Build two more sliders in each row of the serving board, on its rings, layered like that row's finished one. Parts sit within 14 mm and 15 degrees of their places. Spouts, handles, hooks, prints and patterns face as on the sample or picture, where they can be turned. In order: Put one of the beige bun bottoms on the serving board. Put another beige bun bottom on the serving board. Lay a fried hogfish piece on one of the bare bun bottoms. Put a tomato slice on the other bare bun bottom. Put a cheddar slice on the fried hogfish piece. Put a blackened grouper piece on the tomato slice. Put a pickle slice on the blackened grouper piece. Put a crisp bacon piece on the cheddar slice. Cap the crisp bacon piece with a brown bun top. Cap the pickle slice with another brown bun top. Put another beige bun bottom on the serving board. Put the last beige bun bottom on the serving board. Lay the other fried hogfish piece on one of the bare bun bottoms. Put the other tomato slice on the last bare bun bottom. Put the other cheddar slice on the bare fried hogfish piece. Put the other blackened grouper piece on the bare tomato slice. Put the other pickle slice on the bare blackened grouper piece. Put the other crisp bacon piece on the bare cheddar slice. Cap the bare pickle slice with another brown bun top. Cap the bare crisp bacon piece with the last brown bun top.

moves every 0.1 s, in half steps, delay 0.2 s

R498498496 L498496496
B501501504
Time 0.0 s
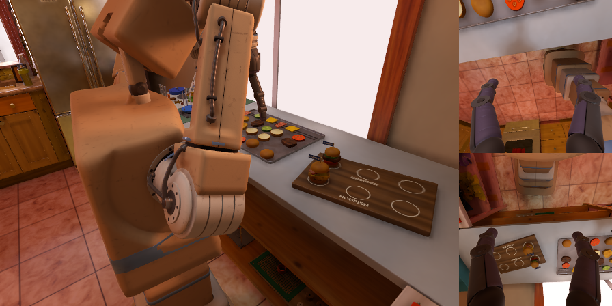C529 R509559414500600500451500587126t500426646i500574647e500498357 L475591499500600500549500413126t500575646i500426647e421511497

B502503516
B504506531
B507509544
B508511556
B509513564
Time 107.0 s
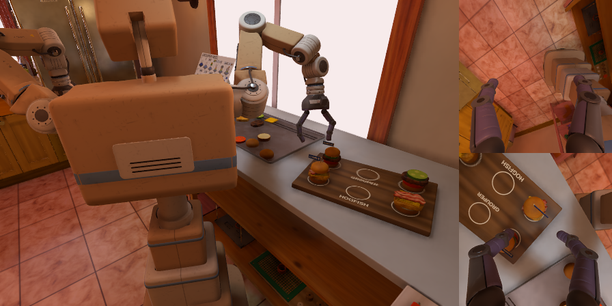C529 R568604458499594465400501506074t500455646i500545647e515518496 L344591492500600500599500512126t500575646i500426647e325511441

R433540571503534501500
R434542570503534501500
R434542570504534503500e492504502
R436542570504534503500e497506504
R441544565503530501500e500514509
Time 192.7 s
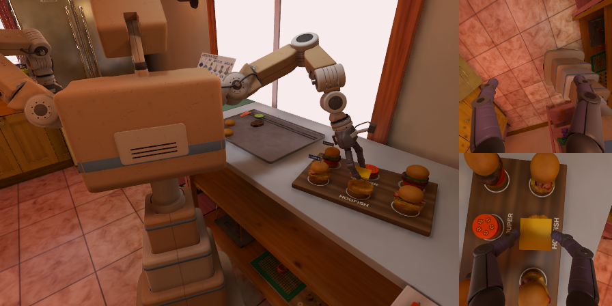C529 R599620420538588471440500420051t500466646i500534646e567537489 L326591498500600500597500525126t500575646i500426647e313512446

hold
hold
hold
R499510498
R499520498
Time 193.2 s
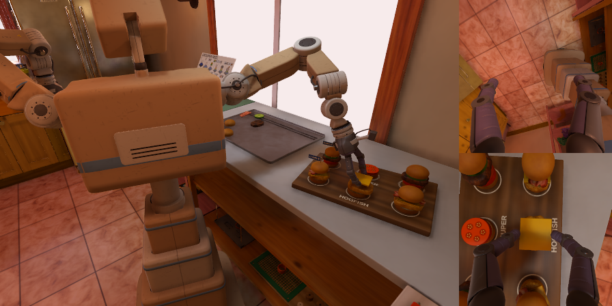C529 R599622419539587470438500421051t500466646i500534646e568539488 L325591498500600500597500525126t500575646i500426647e313512446

R499520498e505518502
R498512496e505520502
Re503512501
R499500498
hold
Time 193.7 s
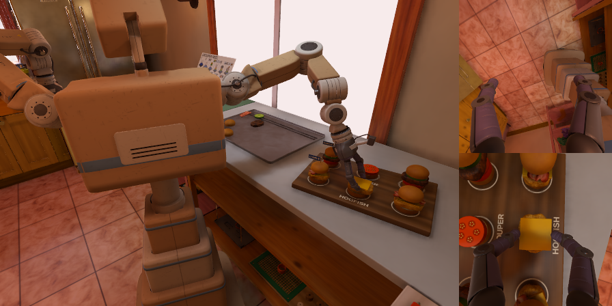C529 R599626418538587470439500421051t500466646i500534646e569542488 L326591499500600500597500525126t500575646i500426647e313512446

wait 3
R499498498
hold
hold
Rt500502500i500497500
R499496498t500501500i500499500
R499494498t500498500i500502500
R499492498t500496500i500504500
R498478501t500493500i500507500
R498462510501498502500t500494500
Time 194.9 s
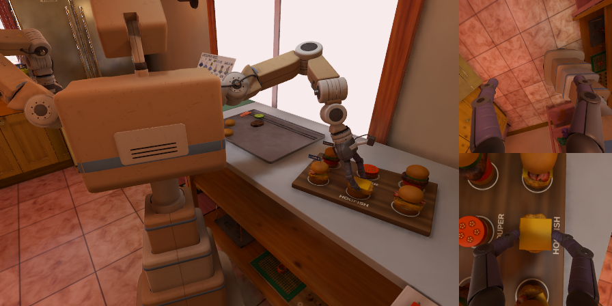C529 R599626419538587470439500421054t500465646i500535646e569542488 L325591498500600500597500525126t500575646i500426647e313512446

R495444531501494502500i500504500
R495432554501488502500i500501500
R492434578501484502500
R489446590503482501500
R488452597504480503500
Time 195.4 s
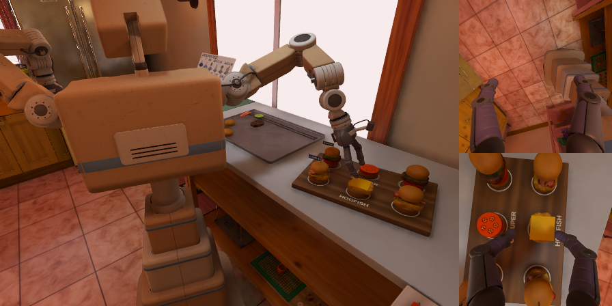C529 R598612430540588474445500417067t500458646i500541647e560531498 L325591498500600500597500525126t500575646i500426647e313512446

R486456598502478504500
R484466604502478504500
R482480603502478504500
R478490605502478504500
R476496605504476503500
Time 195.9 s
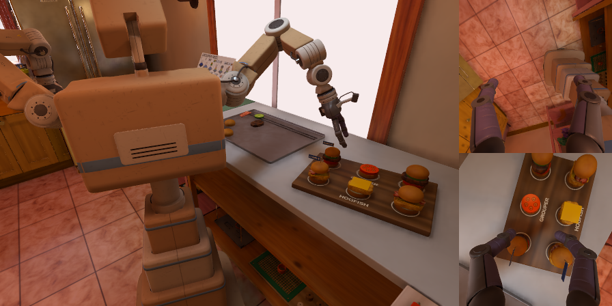C529 R594602459542589483463500407067t500458646i500541647e540524515 L325591499500600500597500525126t500575646i500426647e313512446

R473500603504476503500
R472502601502478504500
R468508603502478504500
R466512602502476504500
R465514600502476504500
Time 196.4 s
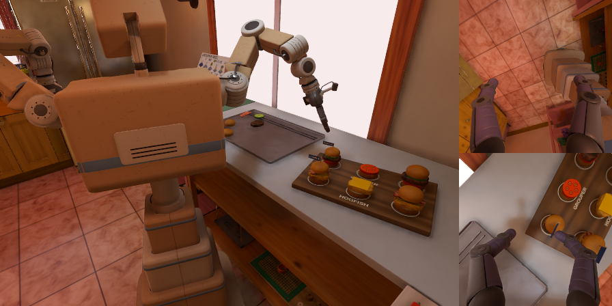C529 R588603485543590491481500402067t500458646i500541646e519527528 L325591498500600500597500525126t500575646i500426647e313512445

R462518599502476504500
R458518596502476504500e430520512
R457518597502476504500e430518508
R454518596502476504500
R450520596502476504500
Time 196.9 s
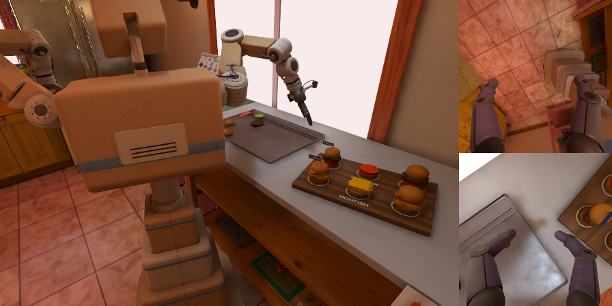C529 R577608513541591501503500400067t500458646i500541646e499533533 L325591498500600500597500525126t500575646i500426647e313512445

R448520593502476504500
R449518590501476502500
R446518589499476503500
R442518589500476504500
R439518588502478504500
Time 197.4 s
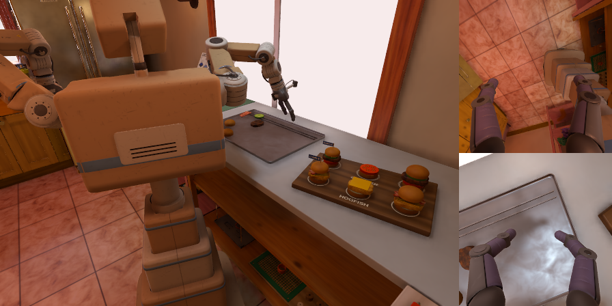C529 R561614542537592510528499404067t500458646i500541647e483540533 L325591498500600500597500525126t500575646i500426647e313512445

R438520587502478504500e465514493
R436520583500476504500e472510494
R435518581499476503500e479510495
R437522576501478502500
R442526567502480504500
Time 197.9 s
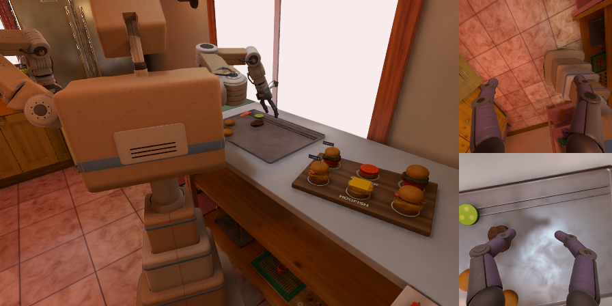C529 R543620566531594516548499412067t500458646i500541647e475544531 L325591498500600500597500525126t500575646i500426647e313511445

R455530549501484502500
R472530529501490502500
R490518512
hold
hold
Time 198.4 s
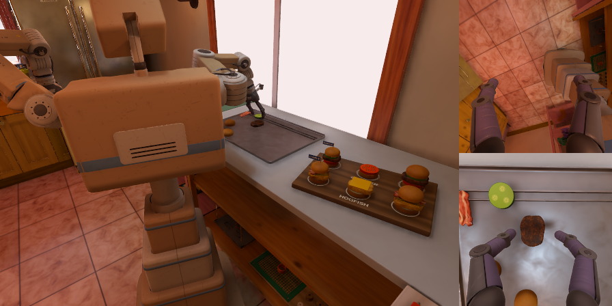C529 R533628578528594519557500418067t500458646i500541647e473549531 L325591498500600500597500525126t500575646i500426647e313512445

hold
hold
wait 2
R504496498
hold
R504498498
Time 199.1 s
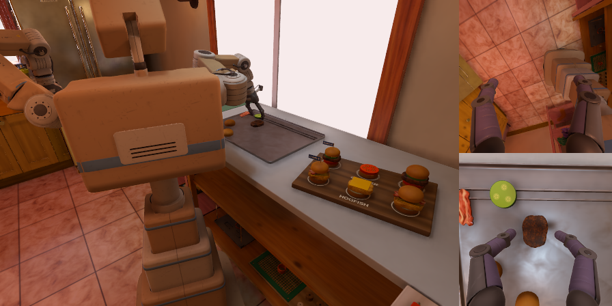C529 R533628578528594520558500418067t500458646i500541647e473549531 L325591498500600500597500525126t500575646i500426647e313512445

hold
hold
R501514497
R498532496
R501538497
R501534497
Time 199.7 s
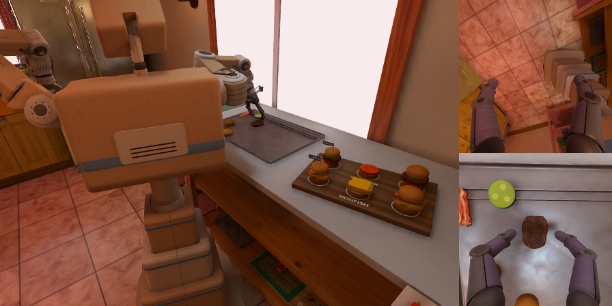C529 R533631578528594520557500418067t500458646i500541647e473551532 L325591498500600500597500525126t500575646i500426647e313512445

R501526497
R501516497
R501508497
hold
hold
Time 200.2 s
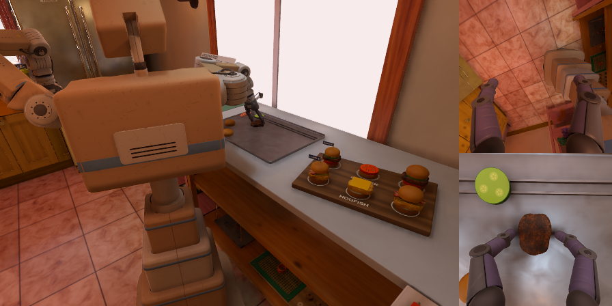C529 R533638578528594520558500418067t500458646i500541647e473555532 L325591498500600500597500525126t500575646i500426647e313512445

hold
Rt500505500i500495500
hold
Rt500505500i500495500
Rt500505500i500495500
Rt500505500i500495500
Rt500505500i500495500
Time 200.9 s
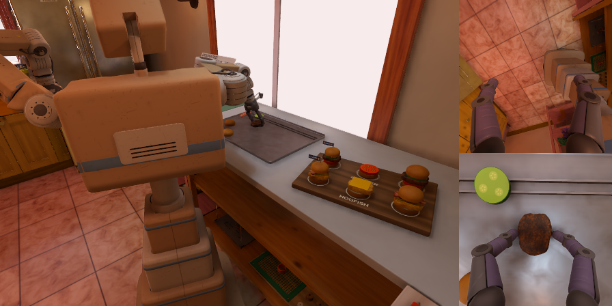C529 R533638578528594520558500418057t500463646i500537647e473555532 L325591498500600500597500525126t500575646i500426647e313512445

Rt500501500i500498500
Rt500504499i500493499
R502490499i500492499
R502478499t500506499i500491499
R504456494500502500500
R505434488
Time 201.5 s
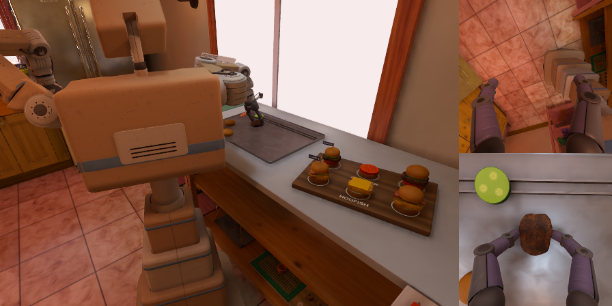C529 R533636578528594520557500418051t500466646i500533647e473554532 L325591498500600500597500525126t500575646i500426647e313512445

R517428471500508500500
R535438445500516500500
R550454421500522500500e509464496
R557470412498524501500
R559476406498524501500
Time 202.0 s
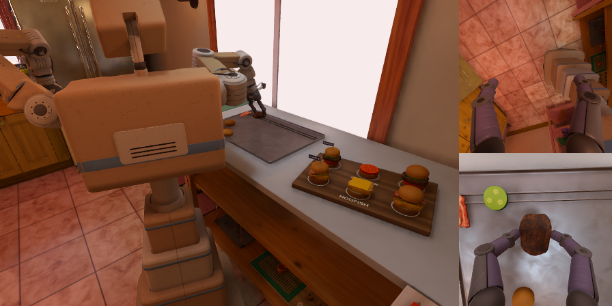C529 R538621570530594518550501414049t500467646i500533647e473544530 L325591498500600500597500525126t500575646i500426647e313512445

R559478408500524500500
R561480407500526500500
R560478405497526499500
R559478406497526499500
R559478408498526501500
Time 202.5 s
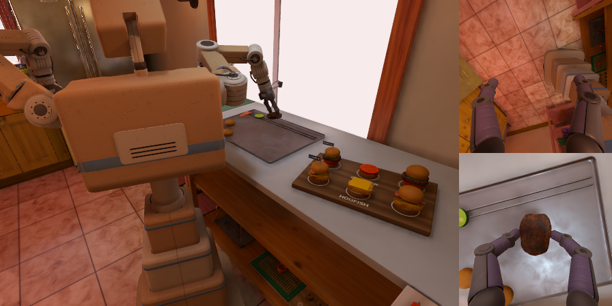C529 R554615545533594511529501404049t500467646i500532647e481539532 L325591498500600500597500525126t500575646i500426647e313512445

R561478407500524500500e562470503
R559478408499524498500
R559478408497526499500
R558478409498526501500
R559478406500524500500
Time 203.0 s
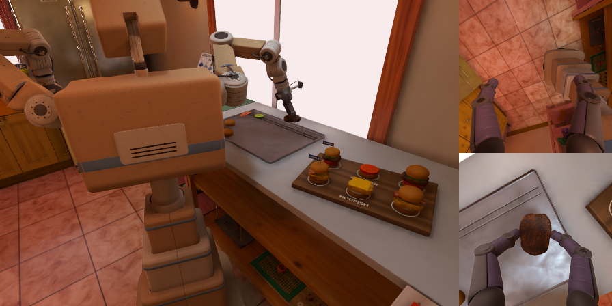C529 R570610520534594503506501400049t500467646i500532647e499531532 L325591498500600500597500525126t500575646i500426647e313512445

R559478408500524500500
R559476408499526498500
R558478409499526498500
R558480409500524500500
R560484405498524501500
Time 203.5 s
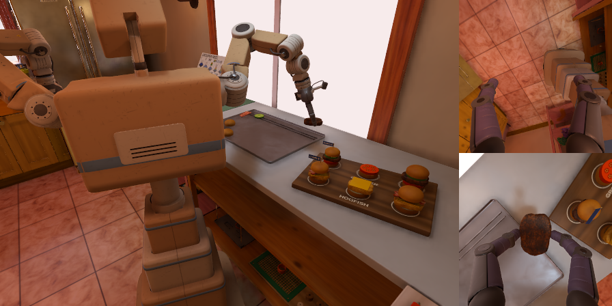C529 R586605496534594495483501401049t500467646i500532647e522526526 L325591498500600500597500525126t500575646i500426647e313512445

R560488405497526499500
R559492404499526498500
R559502406501526497500
R557516412499524498500
R555532413499524498500e569520441
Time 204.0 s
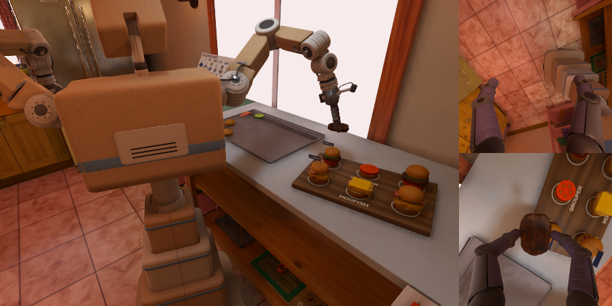C529 R604602468530594486458500409049t500467646i500532647e544525513 L325591498500600500597500525126t500575646i500426647e313512445

R551546419499522498500
R547556428499520498500
R538558441499516498500
R525552456501510497500
R514540475501506497500
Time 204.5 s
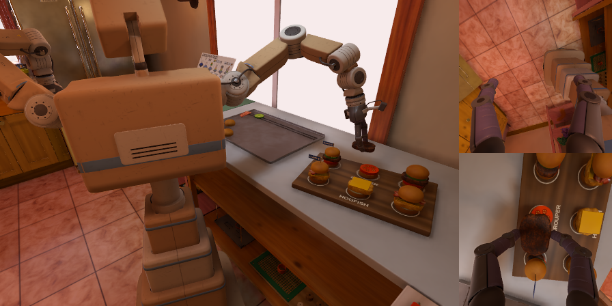C529 R616614448527594480442499419049t500467646i500532647e562534497 L326591498500600500597500525126t500575646i500426647e313512446

R507524488
R502508495
hold
hold
hold
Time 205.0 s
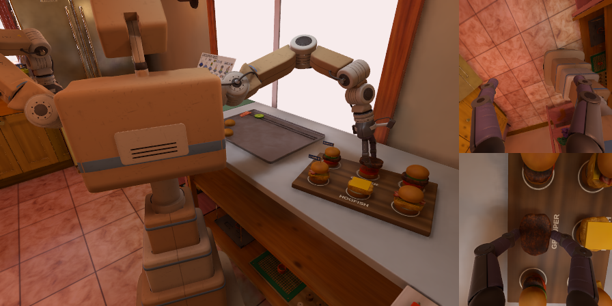C529 R620623444527594479439500421049t500467646i500532647e565538494 L325591499500600500597500525126t500575646i500426647e313512446

hold
R496496497
R495496498
hold
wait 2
R499508498500498500500
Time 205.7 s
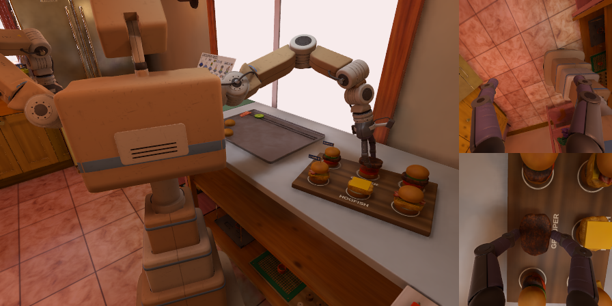C529 R619622444527594479439500421049t500467646i500532647e565538494 L326591498500600500597500525126t500575646i500426647e313512446

R498520496500496500500
R498520496
R499512498
R499504498
hold
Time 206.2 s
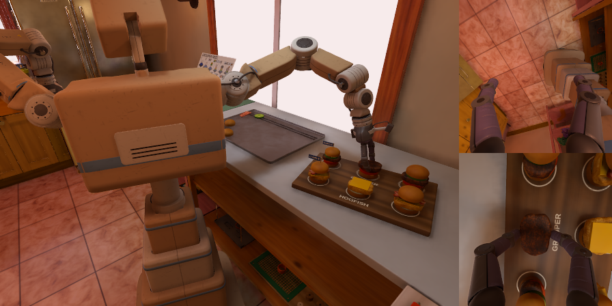C529 R619627444527594480440500420049t500467646i500532647e566539494 L326591498500600500597500525126t500575646i500426647e313512446

hold
Rt500502499i500496499
R499496498t500501500i500499500
R499494498t500498500i500502500
R499490498t500496500i500504500
R497478499t500491500i500509500
R495462503500498500500
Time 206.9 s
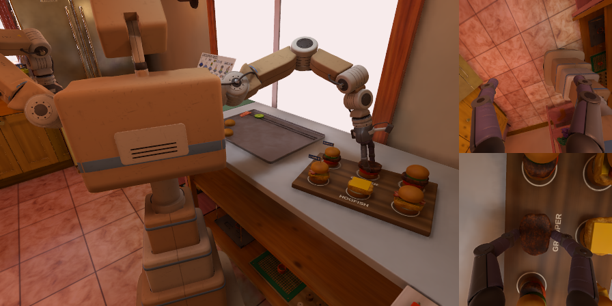C529 R619626444527594480440500420053t500465646i500534647e566539494 L326591498500600500597500525126t500575646i500426647e313512446

R488442517500492500500t500495500
R479426535500486500500t500499500i500502500
R468430556500480500500
R459440574500474500500
R454448583500472500500
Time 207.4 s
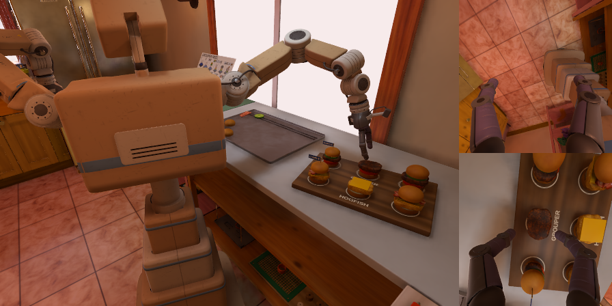C529 R614610454530594483450500413067t500458646i500542647e558531501 L325591498500600500597500525126t500575646i500426647e313512446

R453454586501470502500
R452472588501468502500
R453486590501468502500e432484547
R452498593501468502500
R450506592501468502500
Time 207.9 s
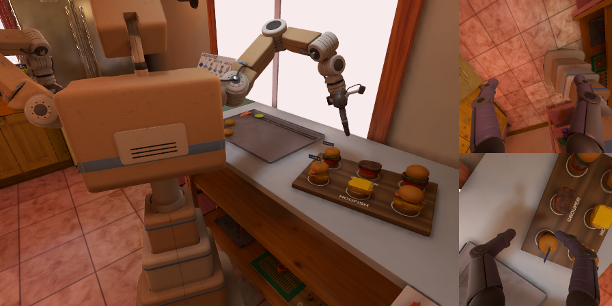C529 R601602479534594492478500403067t500458646i500542647e540524516 L325591498500600500597500525126t500575646i500426647e313511446

R450512589501468502500
R451514591503468501500
R453514590503468501500
R451512591501468502500
R453512590500468500500
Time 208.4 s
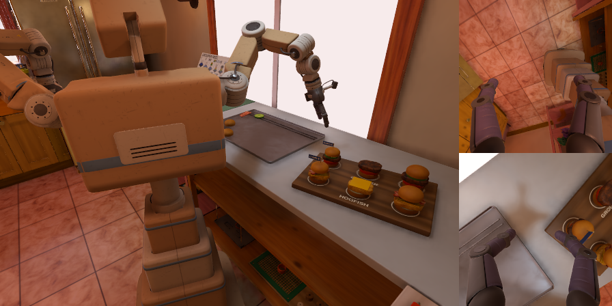C529 R589606502534594502505500400067t500458646i500542647e521527527 L325591498500600500597500525126t500575646i500426647e313511445

R453514590502468499500
R455514589503468501500
R451514591501468502500e443514511
R453512590500468500500e445512507
R454512592502468499500
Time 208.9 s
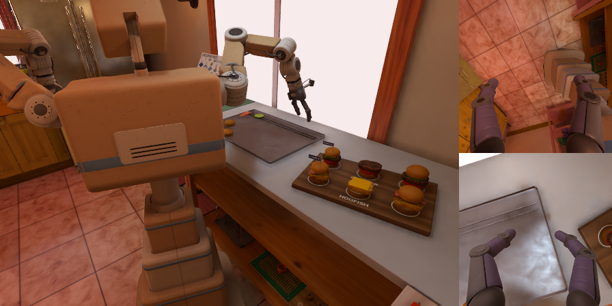C529 R576611528532594511534500406067t500458646i500542647e504531532 L325591498500600500597500525126t500575646i500426647e313511445

R452514593503468501500
R455514589501468502500
R456514591501468502500
R453514590503468501500
R452512593502466499500
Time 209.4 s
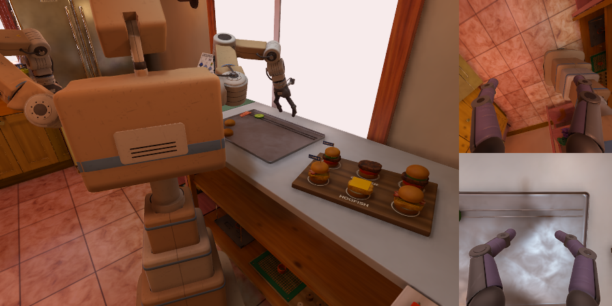C529 R564615554527594520561499420067t500458646i500542647e494536534 L325591498500600500597500525126t500575646i500426647e313511445

R454514592502466499500
R454514592503468501500
R455514594503468501500e509512505
R456512591502468499500
R458512590502468499500
